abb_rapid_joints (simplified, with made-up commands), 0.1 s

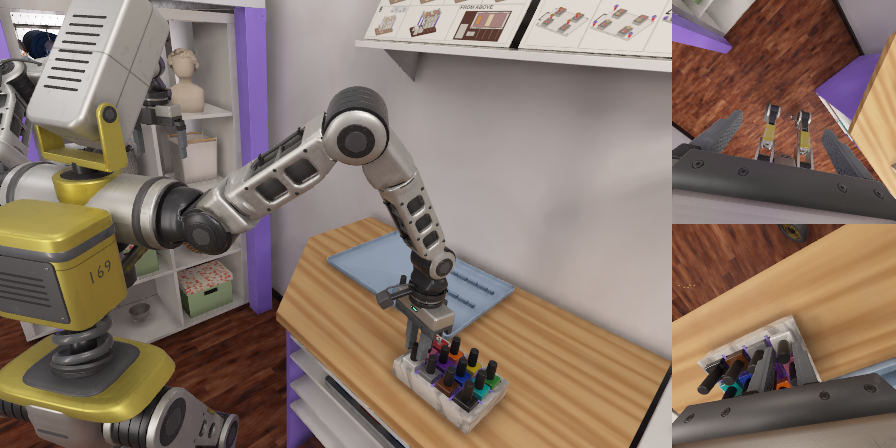R joints 7 132 -78 106 -32 32 -4, 120 -596 75, 0 0 -100, 76 64 0, 24. L joints 128 30 -98 97 -56 97 -113, 390 101 334, 0 0 -100, 0 -100 0, 110. Torso joints 381. Base. Camera -502 -529 628, 89 16 -43, 20 -98 5
T_ROB_R: MoveAbsJ [7.4,132.4,-78.0,106.4,-31.9,31.6,-3.8], v10, fine, tool0;
T_ROB_R: g_MoveTo 24.3;
T_ROB_L: MoveAbsJ [127.7,30.3,-98.1,97.2,-56.4,97.2,-113.2], v10, fine, tool0;
T_ROB_L: g_MoveTo 110.0;
Set_torso [380.9];
Set_base [0.0,0.0,0.0];

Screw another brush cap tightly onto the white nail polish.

T_ROB_R: MoveAbsJ [12.3,131.8,-79.0,106.4,-38.8,33.6,-18.1], v200, fine, tool0;
T_ROB_R: g_MoveTo 11.3;
